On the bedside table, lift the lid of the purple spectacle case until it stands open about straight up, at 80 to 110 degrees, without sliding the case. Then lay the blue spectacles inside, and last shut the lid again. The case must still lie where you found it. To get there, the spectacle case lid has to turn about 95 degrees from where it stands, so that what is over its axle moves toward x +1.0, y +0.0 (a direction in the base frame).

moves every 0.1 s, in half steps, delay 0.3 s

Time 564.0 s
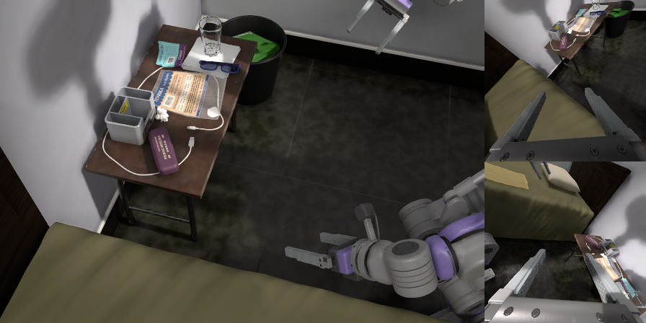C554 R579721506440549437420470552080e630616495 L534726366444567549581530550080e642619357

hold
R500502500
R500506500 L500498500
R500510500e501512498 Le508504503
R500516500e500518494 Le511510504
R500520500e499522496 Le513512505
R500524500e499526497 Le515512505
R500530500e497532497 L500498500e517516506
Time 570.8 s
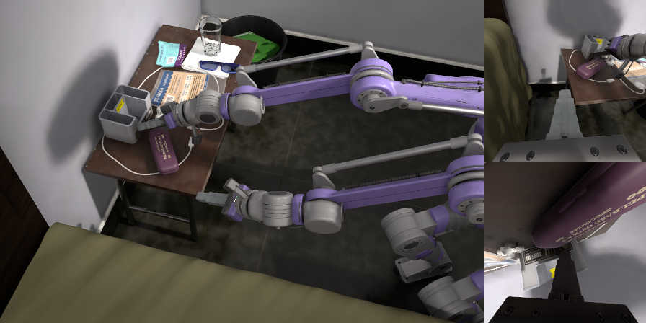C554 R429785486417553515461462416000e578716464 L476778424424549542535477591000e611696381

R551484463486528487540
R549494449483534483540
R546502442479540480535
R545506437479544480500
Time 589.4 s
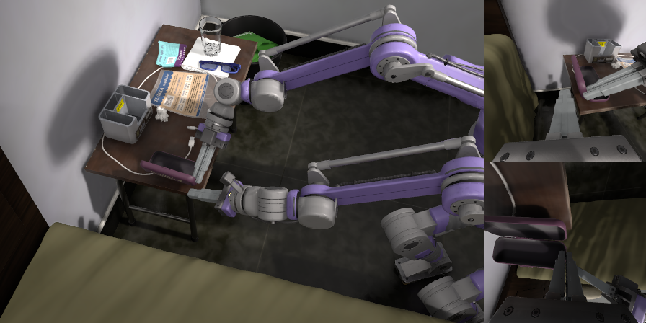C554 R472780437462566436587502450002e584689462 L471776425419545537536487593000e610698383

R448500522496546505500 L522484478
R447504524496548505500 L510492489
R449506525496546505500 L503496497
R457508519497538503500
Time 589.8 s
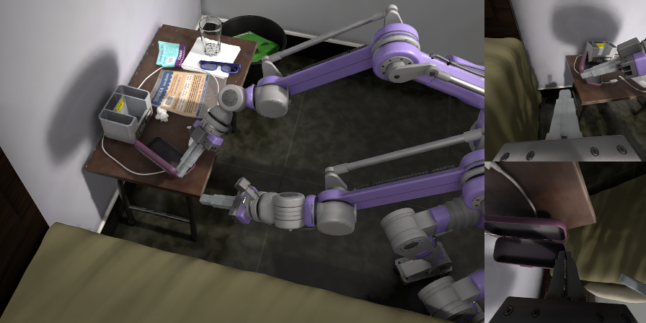C554 R460779442440563451564502423002e584687460 L479771418419545537536488593000e614686378

R469510515499528502500
R485506507499514502500
hold
hold
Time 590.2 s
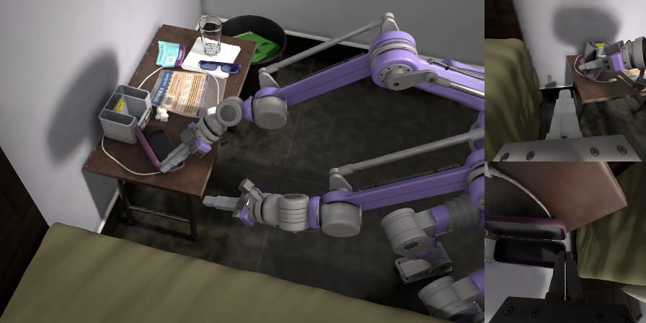C554 R449780447425560472536500407002e583690457 L481769416419545537536487593000e615684378

hold
R493504502503506499500
R486510504503512499500
R487512502503512499500
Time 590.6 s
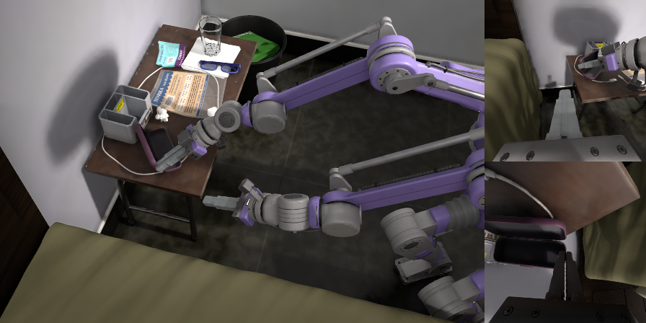C554 R447781448423559476530500405002e583692456 L481769416419545537536487593000e615684378

R489510502503510499500
R493508502502506501500 L500500500
R497508501502502501500
hold
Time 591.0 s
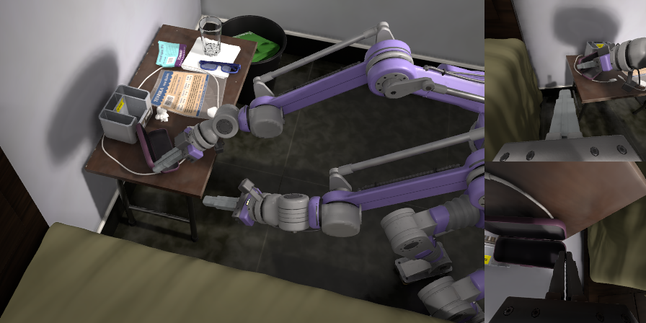C554 R444783449422560483522501403002e582694455 L481769416419545537536487593000e615684378

hold
hold
R500502500500500500514
hold
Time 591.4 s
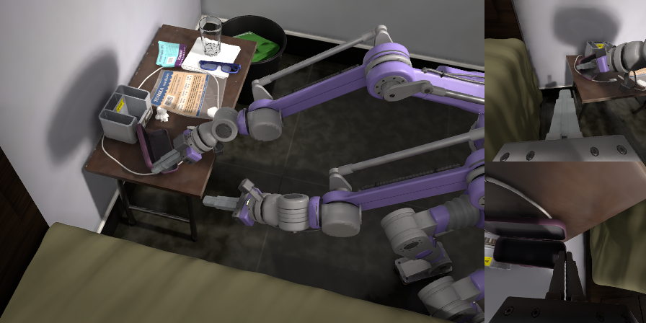C554 R444785449422560485521502402002e581695454 L481769416419545537536487593000e615684378

R500500500
hold
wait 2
R516488501500502500512
R535474508
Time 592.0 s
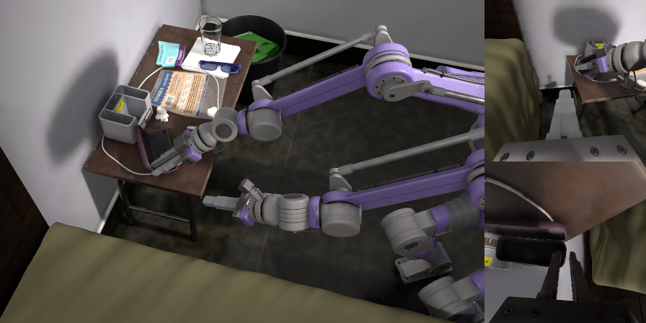C554 R444785449422560485521502402016e581696454 L481769416419545537536487593000e615684378

R553460518499502497500
R563456537500504494500
R565466574501506492500
R559480610500508487500
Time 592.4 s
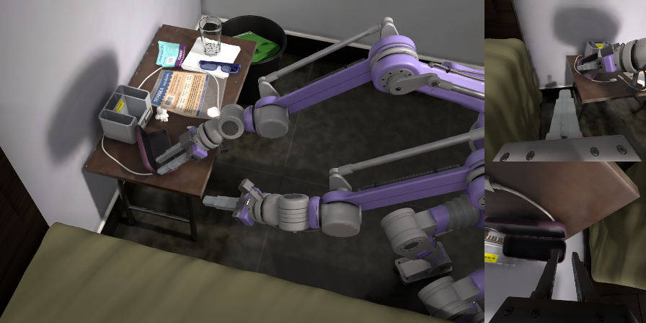C554 R450780451422561486519502402028e585686454 L481769416419545538536487593000e615684378

R553490629499510485500
R549494634499512485500
R548494635499512485500
R548494635501512485500
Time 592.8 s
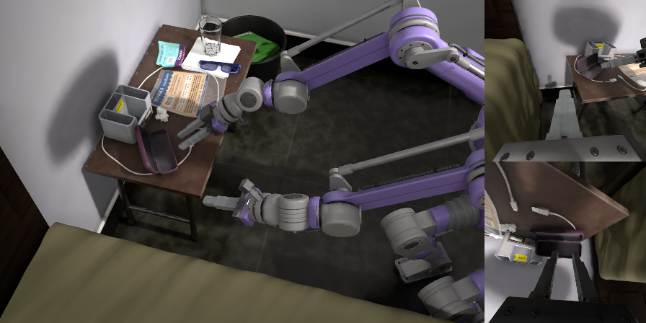C554 R464774472426567490513500401028e591674461 L481769416419545538536487593000e615684378

R548494635501510485500
R549494634499510485500
R548494635499512485500
R548494635501512485500
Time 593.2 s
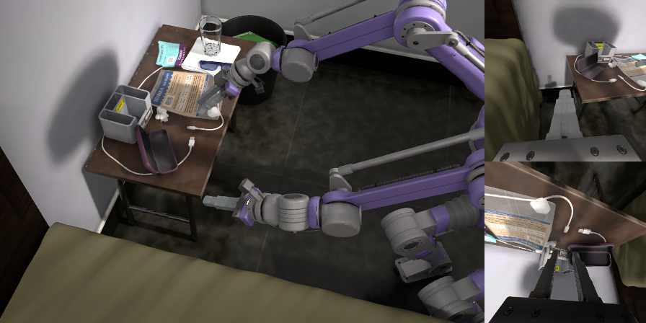C554 R475773502434575496505499400028e595671471 L481769416419545538536487592000e615684378

R548494635501512485500
R547496633501512485500
R542504627501512485500
R534516616501512485500
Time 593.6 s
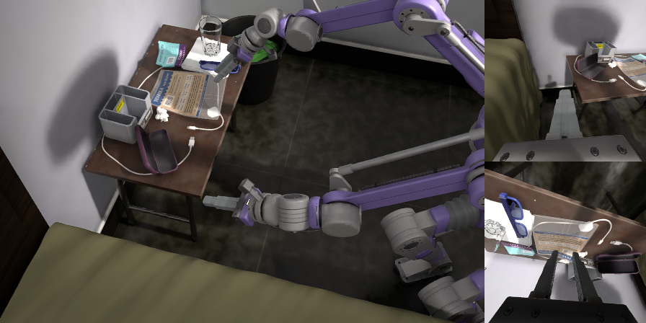C554 R486771532442582501496498400028e597672482 L481769416419545538536487593000e615684378

R506540579500510487500
R482560538500508489500
R475558512501506492500
R480542504501504496500
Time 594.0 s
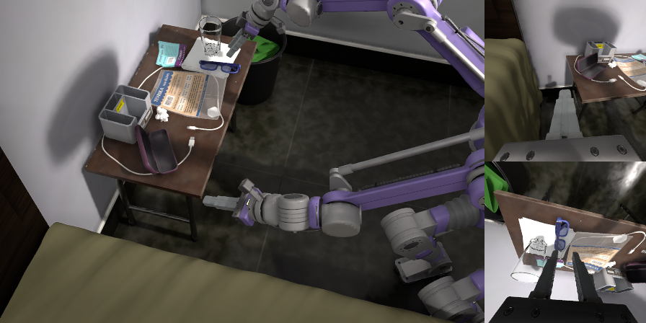C554 R492775556451587505487499401028e596681493 L481769416419545537536487593000e615684378

R491522501
hold
L500500500
hold
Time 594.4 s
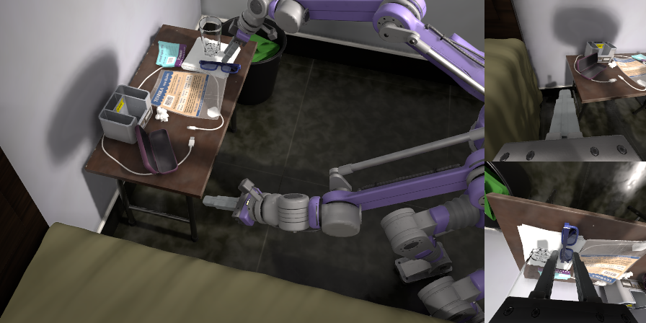C554 R488785558455589507484500401028e593691495 L481770416419545538536487593000e615684378

R497502501
R488514504500502500500
R480528508501506498500
R483528507
R489520502
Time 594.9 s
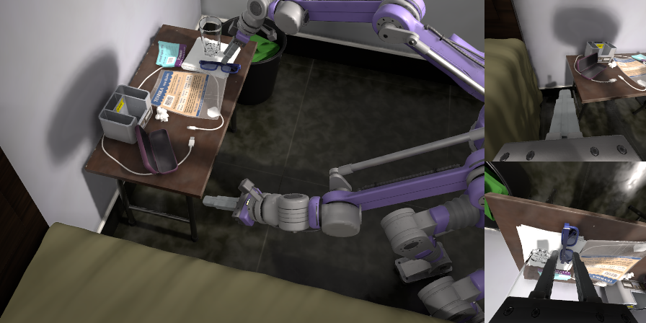C554 R488785558455589507484500401028e592693496 L481769416419545537536487593000e615684378

R491516501
R493516502
hold
hold
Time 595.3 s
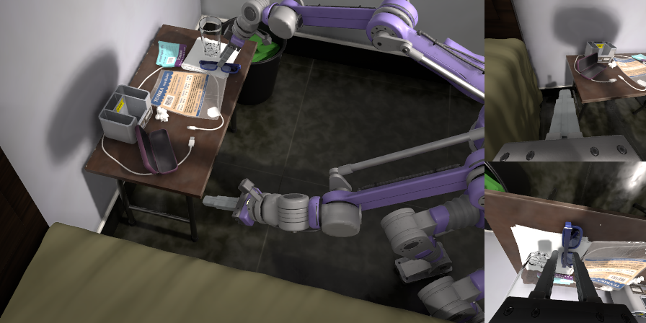C554 R485790559456589508482500402028e591699497 L481769416419545537536487593000e615684378

R500500500
hold
R500500500500500500497
hold
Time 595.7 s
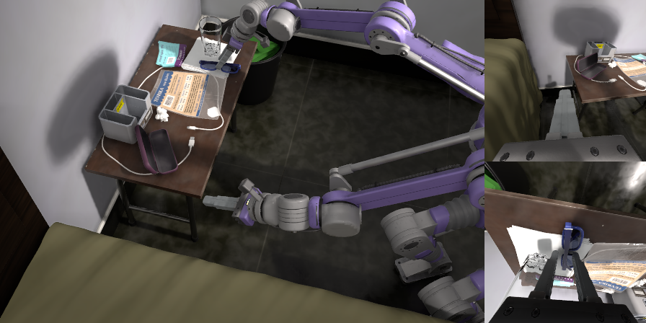C554 R484793560456589508482500402028e590702497 L481770416419545538536487593000e615684378

hold
R500500500500500500497
hold
R500500500500500500497
hold
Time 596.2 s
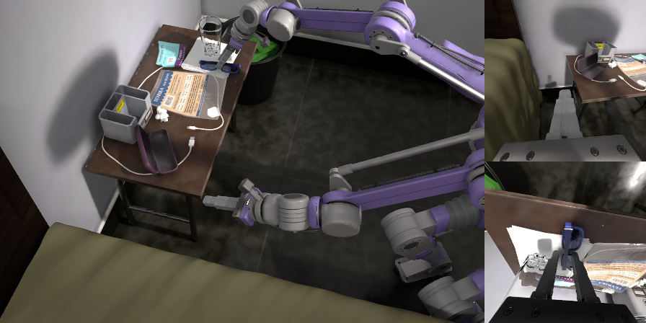C554 R484792560456589508482500402022e590702497 L481770416419545537536487593000e615684378

R500500500500500500497
hold
R500500500500500500497
hold
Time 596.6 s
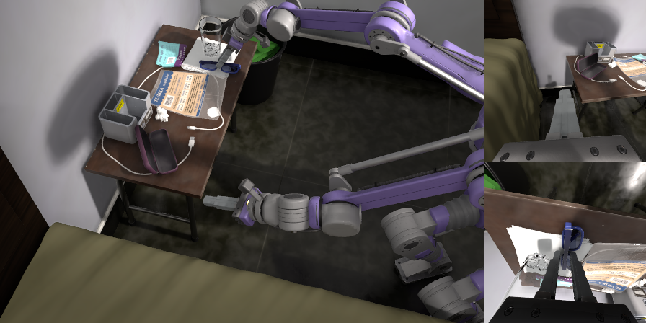C554 R484792560456589508482500402016e590702497 L481770416419545537536487593000e615684378

R500500500500500500497
hold
R500500500500500500497
hold
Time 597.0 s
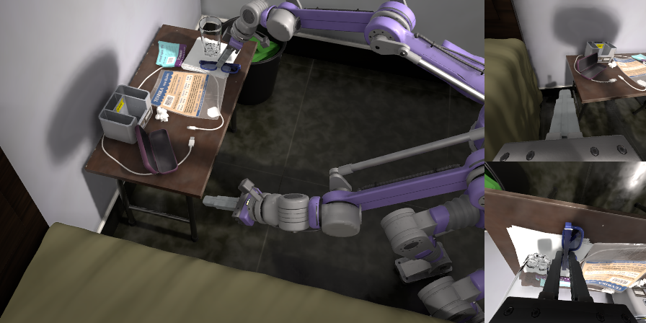C554 R484792560456589508482500402010e590702497 L481770416419545538536487593000e615684378

hold
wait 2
R501480496
R506456489499502502500
R508436477497506501500
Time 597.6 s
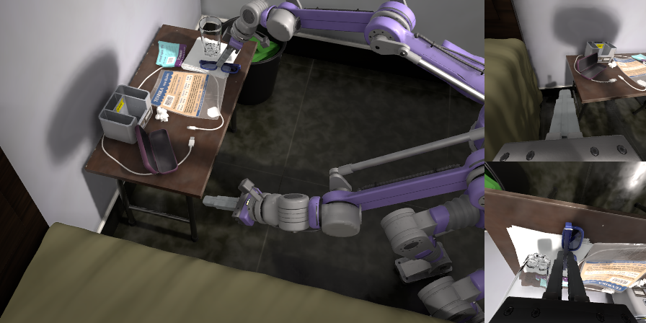C554 R484792560456589508482500402007e590702497 L481770416419545538536487593000e615684378

R505426461497512503500
R491442429494522506500
R478464399489534507500
R469486381487542508500
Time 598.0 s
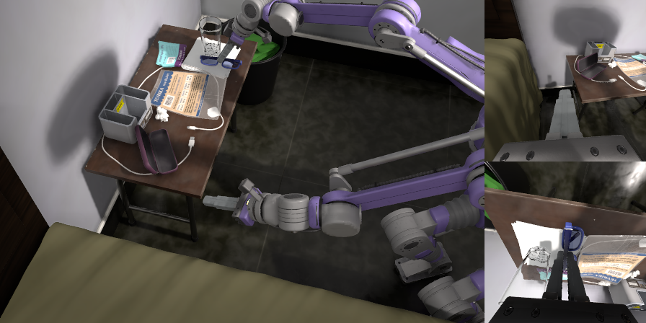C554 R485784557455589509480499402007e592693495 L481769416419545537536487593000e615684378

R467498376486544510500
R465500376485544512500
R465500376485546512500
R466502374486546510500
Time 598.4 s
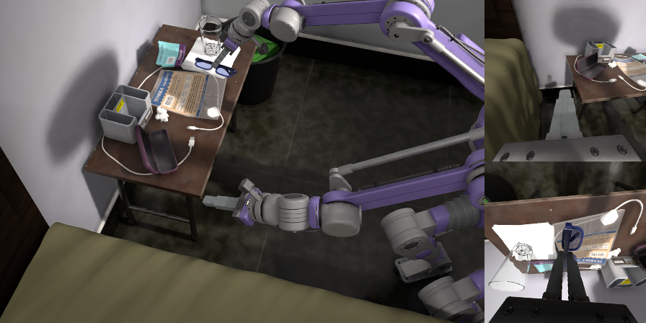C554 R480775534453587514454489412007e592678478 L481770416419545538536487593000e615684378

R466502374484546509500
R465502376483546511500
R466502380486544510500
R459508393488538509500
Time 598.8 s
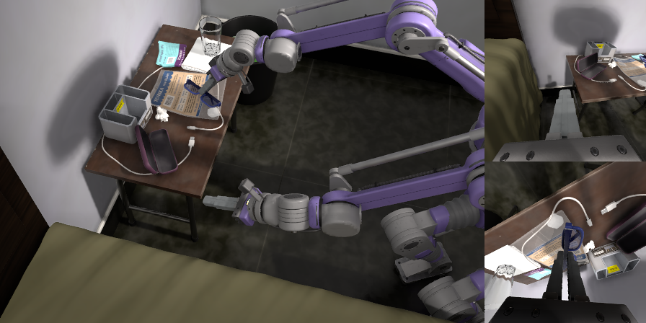C554 R473775509452585521431478431007e591676468 L481769416419545537536487593000e615684378

R453516411490530509500
R448526435492520506500
R446528454495514502500
R454526469497508503500
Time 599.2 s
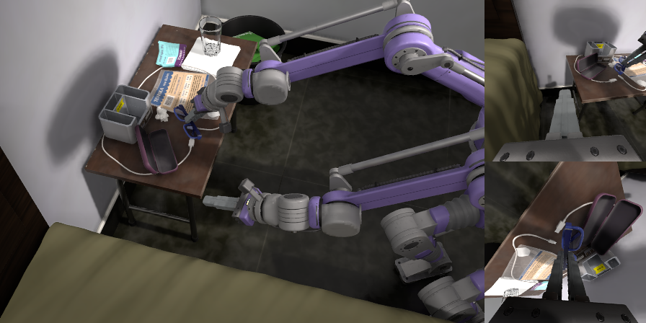C554 R465776483454584527415467459007e587681457 L481769416419545537536487593000e615684378

R465520479499504502500
R482510492
hold
R500500500
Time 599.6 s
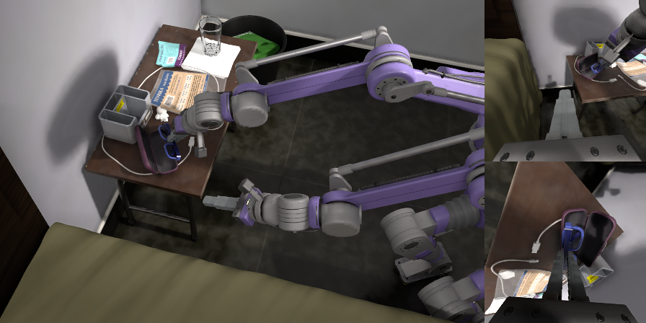C554 R453782471454584530412462471007e580700453 L481770416419545537536487593000e615684378

hold
R498504499
R494518504499500502500
R491534507
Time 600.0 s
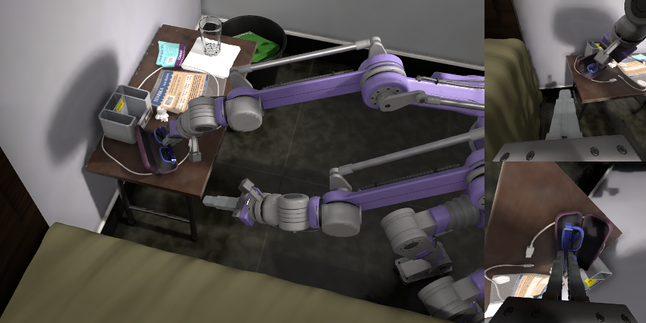C554 R451783471455584530412462471007e580702453 L481769416419545537536487593000e615684378

R492534506
R493526502
R496520501
R496516501
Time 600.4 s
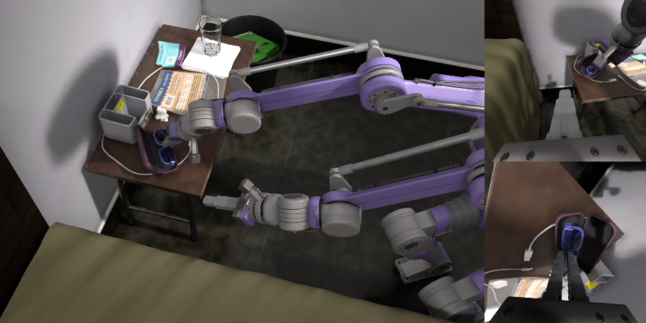C554 R450787471454584530412462471007e579706453 L481769416419545537536487593000e615684378

R497510501
hold
hold
R496502499500500500508
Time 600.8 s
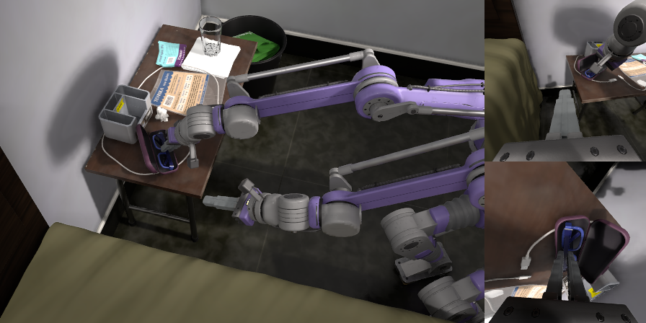C554 R449792472454584530412462471007e578712454 L481769416419545537536487593000e615684378

R494502498
hold
R498500499
hold
